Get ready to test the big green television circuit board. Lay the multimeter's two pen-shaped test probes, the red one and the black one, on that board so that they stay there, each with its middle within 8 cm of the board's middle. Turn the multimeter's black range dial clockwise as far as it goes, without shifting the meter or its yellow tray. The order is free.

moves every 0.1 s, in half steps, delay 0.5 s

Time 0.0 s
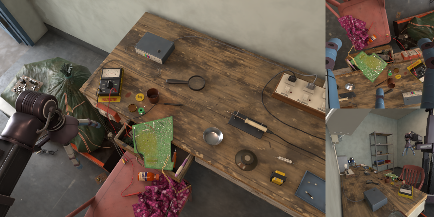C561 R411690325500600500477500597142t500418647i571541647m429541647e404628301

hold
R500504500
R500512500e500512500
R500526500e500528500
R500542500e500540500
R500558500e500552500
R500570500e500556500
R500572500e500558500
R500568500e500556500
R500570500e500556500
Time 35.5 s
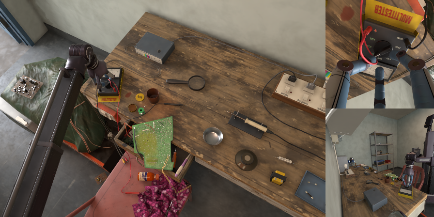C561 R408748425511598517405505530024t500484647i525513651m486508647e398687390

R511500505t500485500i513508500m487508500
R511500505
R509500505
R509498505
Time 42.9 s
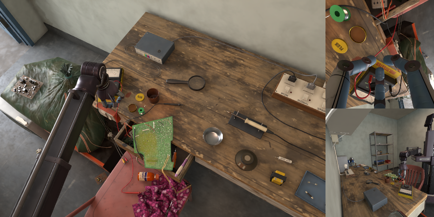C561 R420747393503600506400504498017t500484647i514508647m485509647e412684365

R500512498
hold
hold
hold
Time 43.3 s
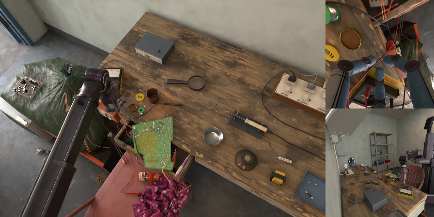C561 R420757393503600506400504498017t500484647i514508647m485509647e412694365

hold
hold
hold
hold
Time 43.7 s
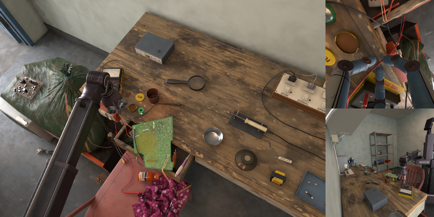C561 R420759393504600506400504498017t500484647i514508647m485509647e412698365

hold
hold
hold
hold
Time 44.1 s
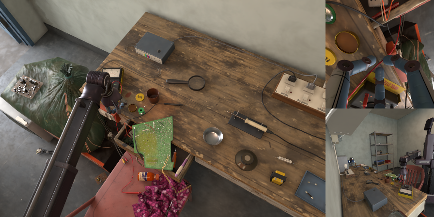C561 R420759393504600506400504498017t500484647i514508647m485509647e412698365

hold
hold
hold
hold
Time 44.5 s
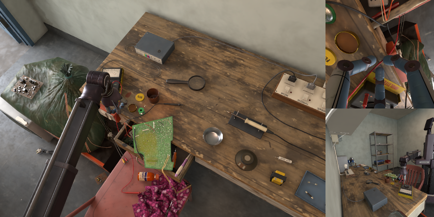C561 R420759393504600506400504498017t500484647i514508647m485509647e412698365

Rt500502500i499499500m501499500
Rt500506500i495497500m505497500
hold
Rt500506500i495497500m505497500
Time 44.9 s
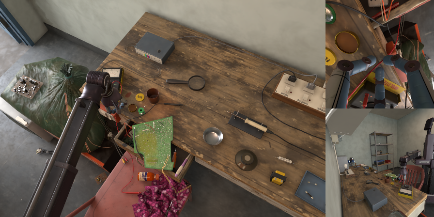C561 R420759393504600506400504498017t500484647i514508647m485509647e412698365

Rt500506500i494497500m505497500
Rt500506500i494497500m505497500
Rt500506500i494497499m505497500
Rt500507499i493496498m506497499
Rm507496499
